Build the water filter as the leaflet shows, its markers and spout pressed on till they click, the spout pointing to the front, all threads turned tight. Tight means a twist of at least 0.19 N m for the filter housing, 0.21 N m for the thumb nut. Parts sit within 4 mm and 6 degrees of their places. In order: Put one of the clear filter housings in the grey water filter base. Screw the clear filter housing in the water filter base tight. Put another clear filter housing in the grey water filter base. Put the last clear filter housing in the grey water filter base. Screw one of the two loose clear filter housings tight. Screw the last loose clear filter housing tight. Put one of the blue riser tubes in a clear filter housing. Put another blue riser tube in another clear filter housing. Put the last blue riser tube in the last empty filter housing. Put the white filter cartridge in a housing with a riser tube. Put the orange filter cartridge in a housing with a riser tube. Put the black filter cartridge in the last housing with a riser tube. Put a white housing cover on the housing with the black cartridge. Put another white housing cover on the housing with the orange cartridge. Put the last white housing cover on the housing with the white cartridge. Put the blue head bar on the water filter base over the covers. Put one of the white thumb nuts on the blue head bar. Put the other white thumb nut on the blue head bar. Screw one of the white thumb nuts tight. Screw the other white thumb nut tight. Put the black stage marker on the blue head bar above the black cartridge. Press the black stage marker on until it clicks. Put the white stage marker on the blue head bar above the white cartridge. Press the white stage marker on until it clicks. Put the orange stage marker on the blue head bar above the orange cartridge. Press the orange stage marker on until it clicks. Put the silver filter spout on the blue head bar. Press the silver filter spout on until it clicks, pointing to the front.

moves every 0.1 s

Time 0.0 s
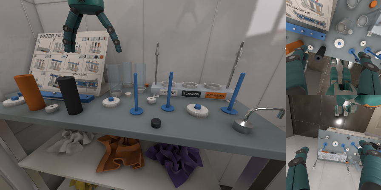C523 R549453285500600500400500496126t500425646i512574647m488574647e610414249 L463500339500600499600500504126t500575645i512426647m488426647e406451292

hold
R500496499e498491492 L500495500
R500488498501500500500e492474477 L500485500501500500500e502493498
R500478497502500500500e487459465 L500475499502500500500e503487495
R500472496502500500500e481452461 L500470498e505480493
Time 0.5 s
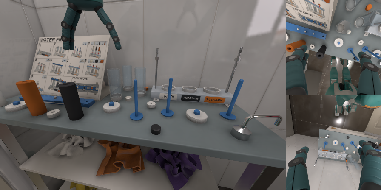C523 R549452283500600501400500495126t500425646i512574647m488574647e607410240 L463498338500600501600500504126t500575645i512426647m488426647e407454290

R500471497e479454464 L500469499501500500500e507475491
R501477499501500500500e485464477 L500478499e508478490
R501481501e493474491 L500482500e509479489
R500485503499500500500e497481501 L500486501e512481488
R499493505498500500500e496484505 L500496501498500500500e515486488
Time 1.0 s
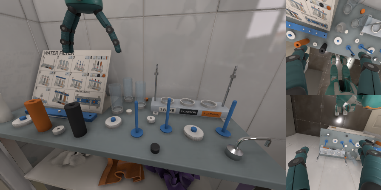C523 R549456282500600501400500496126t500425646i512574647m488574647e601408228 L463502337500600501600500504126t500575645i512426647m488426647e412457283

R499502506498500500500e498493508 L500507502497500500500e512497494
R500505504498500500500 L500510502
hold
hold
hold
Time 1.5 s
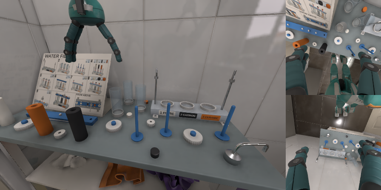C523 R549460283500600499400500496126t500425646i512574647m488574647e600409230 L463507337500600499600500504126t500575645i512426647m488426647e415460281

Rt500505500i500495500m500495500 L495502491501496500500t500495500i500505500m500505500
R500499500t500510500i500491500m500491500 L490509484501490500500t500488500i500512500m500512500
Rt500511504i500492503m500492503 L483517474500484500500t500488500i500512500m500512500
Rt500501500i500499500m500499500 L477521466500479500500t500490500i500511500m500511500
Rt500501499i500497499m500497499 L475523462500477499500t500493500i500511500m500511500
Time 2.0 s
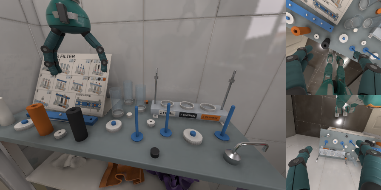C523 R549460283500600499400500496116t500434648i512566648m488566648e600409230 L455515325500600500595500530105t500562646i512440647m488440647e402463276

Rt500499497i500500498m500500498 L476523463500478499500t500494500i500511500m500511500
Rt500501499i500498499m500498499 L482518471500483500500t500494500i500511500m500511500
Rt500505501i500496501m500496501 L488512481500488500500t500494500i500511500m500511500
Rt500523503i500482503m500482503 L494506491t500493500i500511500m500511500
Rt500505501i500496501m500496501 Lt500492500i500510500m500510500
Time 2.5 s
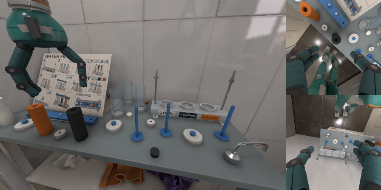C523 R549460283500600499400500496094t500445648i512556649m488556649e600409230 L447522313501600501586499551079t500552646i512456647m488456647e389466267

Rt500515501i500488501m500488501 Lt500492500i500505500m500505500
Rt500489498i500508498m500508498 Lt500491500i500503500m500503500
Rt500490498 Lt500491500
Li500509499m500509499
Lt500500499i500501500m500501500
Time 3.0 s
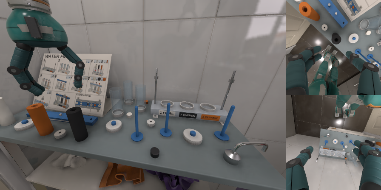C523 R549460283500600499400500496107t500437646i512561647m488561647e600409230 L447522314500600500586499551060t500541646i512463647m488463647e389466267

Lt500494499i500504499m500504499 B504500497
Lt500499499i500497500m500497500 B515500487
Lt500499500 B530499474
B544498462
B553497455
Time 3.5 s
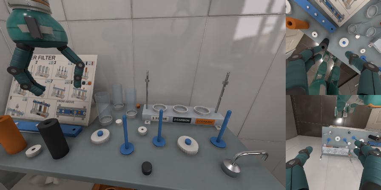C523 R549460283500600500400500496109t500436646i512562647m488562647e600409229 L448522314501600500586499551061t500540645i512462646m488462646e388466262

B556497453
B553497455
B545498462
B532499472
B516499485
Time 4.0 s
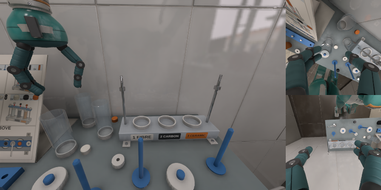C523 R549460283500600499400500496109t500436646i512562647m488562647e600409229 L448522314500600500586500551061t500540645i512462646m488462646e388466264

hold
hold
hold
hold
hold
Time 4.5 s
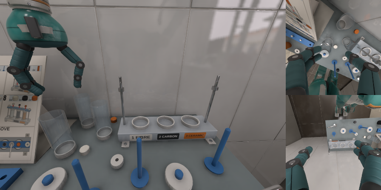C523 R549460283500600499400500496109t500436646i512562647m488562647e600409230 L447522314500600500586500551061t500540645i512462646m488462646e389466267

hold
hold
hold
hold
Rt500501500 L500501500
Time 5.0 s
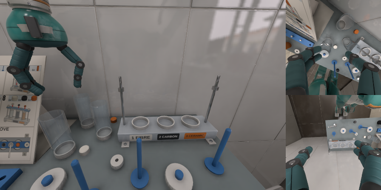C523 R549460283500600499400500496109t500436646i512562647m488562647e600409230 L447522314500600500586499551061t500540645i512462646m488462646e389466267

Rt500506500i500496500m500496500 L498505496
L495511492
L493518487499500500500
Ri500496500m500496500 L492522484
Rt500501500i500496500m500496500 L492519486
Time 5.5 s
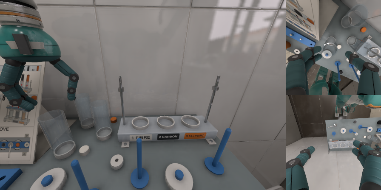C523 R549460283500600499400500496099t500442646i512557647m488557647e600409230 L444530308500600499586500551061t500540645i512462646m488462646e385469263

Rt500497500i500501500m500501500 L495514490
Rt500510501i500492501m500492501 L497507495
Rt500502500i500498500m500498500
Rt500510500i500493500m500493500
Rt500522498i500482499m500482499
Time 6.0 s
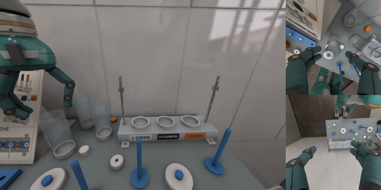C523 R549460283500600499400500496087t500448646i512552647m488552647e600409230 L443533306501600499586500551061t500540645i512462646m488462646e383470261

Rt500502500i500498500m500498500 L501501500
Rt500493499i500505499m500505499 L501508500
L500516500499501500500
L499520500
L500519500
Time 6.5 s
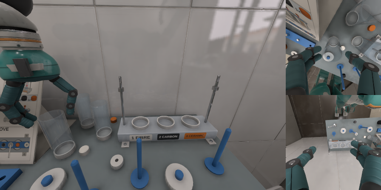C523 R549460283500600499400500496091t500445645i512553646m488553646e600409230 L443540305500600498586500550061t500540645i512462646m488462646e383473262

Ri500502500m500502500 L500512500
hold
hold
Lt500496500i500504500m500504500
Lt500492500i500506500m500506500
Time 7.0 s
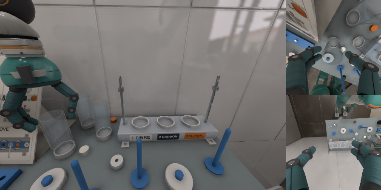C523 R549460283500600499400500496092t500445645i512554646m488554646e600409230 L443542306501600498586500550058t500539645i512463646m488463646e383474262

Lt500495500i500504500m500504500
Li500503500m500503500
Lt500495500i500505500m500505500
hold
Lt500495500i500505500m500505500
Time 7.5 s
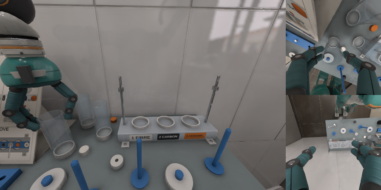C523 R549460283500600499400500496092t500445645i512554646m488554646e600409230 L443542306501600498586500550046t500532646i512469647m488469647e383474262

Lt500496499
Lt500489497i500508498m500507498
Lt500483495i500512497m500512497
hold
Lt500483495i500513497m500513497
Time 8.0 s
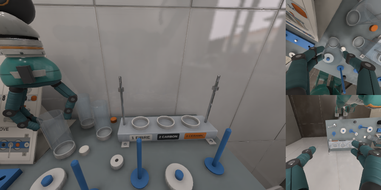C523 R549460283500600499400500496092t500445645i512554646m488554646e600409230 L443542306501600498586500550043t500530645i512470646m488470646e383474262

hold
hold
Rt500510500i500491500m500491500 L501491500500498500500t500484496
Rt500513500i500487500m500487500 L504481499500495500500
L512476496500484500500
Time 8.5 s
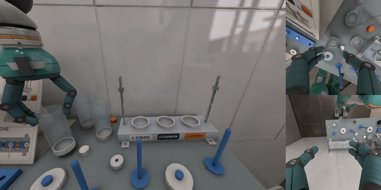C523 R549460283500600499400500496075t500454645i512546646m488546646e600409230 L445536305501600499583500556043t500530645i512470646m488470646e384473262

Ri500495500m500495500 L519476494500473500500
Rt500503500i500495500m500495500 L525478492500465500500
Rt500503500 L529478492500461500500
Ri500491500m500491500 L531480494499459500500e519488516
Ri500498500m500498500 L533481497500458500500
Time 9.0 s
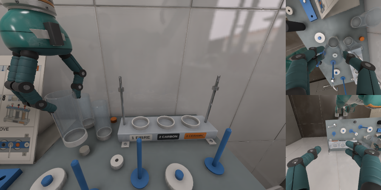C523 R549460283500600499400500496061t500459645i512538646m488538646e600409230 L459525302501600499529501596043t500530645i512470646m488470646e390468268

Rt500510499i500492499m500492499 L537482502500458500500
Rt500501500i500502500m500502500 L540482507500458500500
Rt500499500 L543483512499458500500
L547484516499458500500
L549487520500458500500
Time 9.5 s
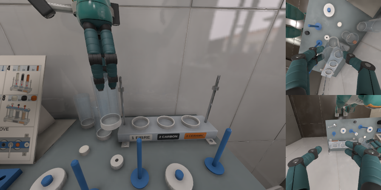C523 R549460283500600499400500496060t500461645i512538646m488538646e600409230 L482516307501600499454502589043t500530645i512470646m488470646e410462280

L549491521501458500500
L548497522501458500500
L546503522500458500500
L542511521500459499500
L539517520501459499500
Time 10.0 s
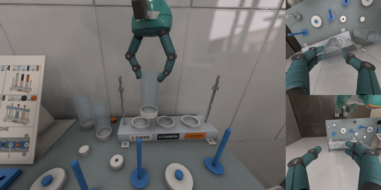C523 R549460283500600499400500496061t500460645i512539646m488539646e600409230 L507517319501600499405501530043t500530645i512470646m488470646e437461286

L535521519501461500500
L532521518501463500500
L525518514501471500500
L516512509501481500500
L507506504501491499500
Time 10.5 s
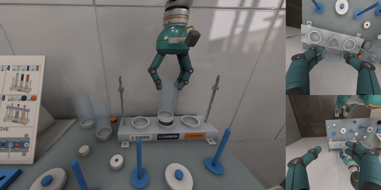C523 R549460283500600499400500496061t500460645i512539646m488539646e600409230 L521526326500600500403500478043t500530645i512470646m488470646e457466285

hold
L500500500500500500500
hold
L500500500500500500500
hold
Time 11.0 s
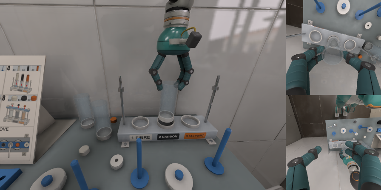C523 R549460283500600499400500496061t500460645i512539646m488539646e600409230 L521527326500600500403500477043t500530645i512470646m488470646e458466285

L499502501
L500505501499500499500
L500506501
L500505501
L500504500
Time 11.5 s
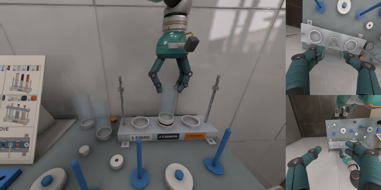C523 R549460283500600499400500496061t500460645i512539646m488539646e600409230 L521529327501600499403501477043t500530645i512470646m488470646e458468285

L500504500
L500504500
L500505500
L500505500
L500500500
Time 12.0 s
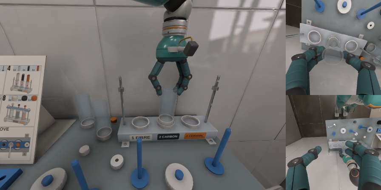C523 R549460283500600500400500496061t500460645i512539646m488539646e600409230 L521531327501600499403501477043t500530645i512470646m488470646e458469286

hold
hold
hold
hold
hold
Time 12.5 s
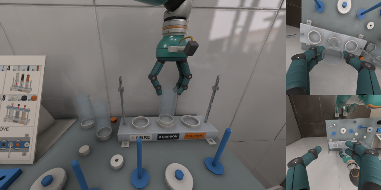C523 R549460283500600499400500496061t500460645i512539646m488539646e600409230 L521531326501600499403501477043t500530645i512470646m488470646e458469286

L501500501500523500500
L502500501500546501500
L502500501501555501500t500485497i500512498m500511498
L502500500501556500500i500511498
L501501500500556500500t500486497m500510498
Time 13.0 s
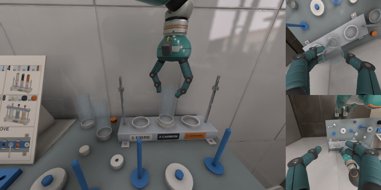C523 R549460283500600499400500496061t500460645i512539646m488539646e600409230 L521531327500600499418501558043t500531646i512470646m488471646e459469285

L501501500500556500500
L501501500500555500500
L501501500500556500500
L501501500500556500500
L501501500500556500500
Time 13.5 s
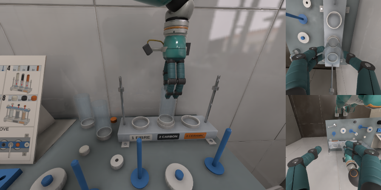C523 R549460283500600499400500496061t500460645i512539646m488539646e600409230 L521531327500600499507501600043t500531646i512470646m488471646e459469285

L500501500500555500500
L500501500500556499500
L500501500500556499500
L500501500500555500500
L500501500500555500500
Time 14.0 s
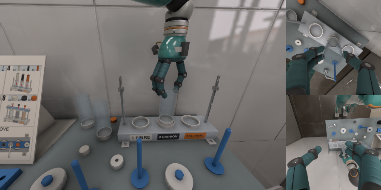C523 R549460283500600499400500496061t500460645i512539646m488539646e600409230 L521531327500600499590500544043t500531646i512470646m488470646e459470285

L500501501500555500500
L500501501500556500500
L500501501500555499500
L500501501500555499500
L500501501500555499500
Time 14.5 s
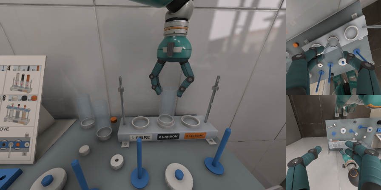C523 R549460283500600499400500496061t500460645i512539646m488539646e600409231 L521531327500600499584499446043t500531646i512470646m488470646e459470285

L500501501501556500500
L500501501501556500500
L500501501500556499500
L500501501499556499500
L501501501500555500500
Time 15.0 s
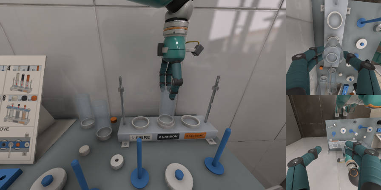C523 R549460283500600499400500496061t500460645i512539646m488539646e600409231 L521531326500600499496499400043t500531646i512471646m488471646e459470285

L501501501500556500500
L501501501500555499500
L501501501500552499500t500489498i500507499m500507499
L501501501500533500500t500496500i500502500m500502500
L501501501500508500500t500501500i500499500m500499500
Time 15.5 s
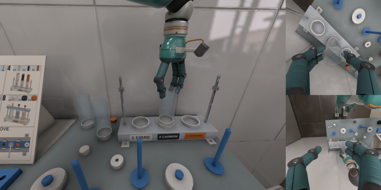C523 R549460283500600499400500496061t500460645i512539646m488539646e600409231 L521531327500600499426499433044t500532646i512470646m488471646e459470285

L501501501500479500500t500502500i500498500m500498500
L501501501500460500500t500502500i500497500m500497500
L501500500500468500500
hold
Lt500499499
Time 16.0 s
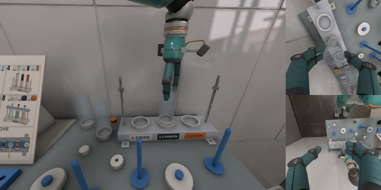C523 R549460283500600499400500496061t500460645i512539646m488539646e600409230 L521531327500600499458499409050t500535646i512468646m488468646e459470285

L500500500500500500500
L500500500500496500500
L500500500500477500500
L500500500500457500500
L500500500500447501500
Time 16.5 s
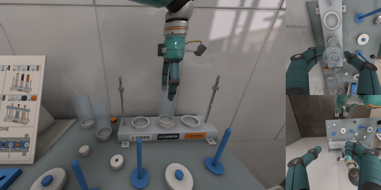C523 R549460283500600499400500496061t500460645i512539646m488539646e600409230 L521531327500600499500499400050t500535645i512468646m488468646e459470285

L500500500500445501500
L500501500500445500500
L500501501501444500500e499503500
L499500500500444500500
L500500500500445500500
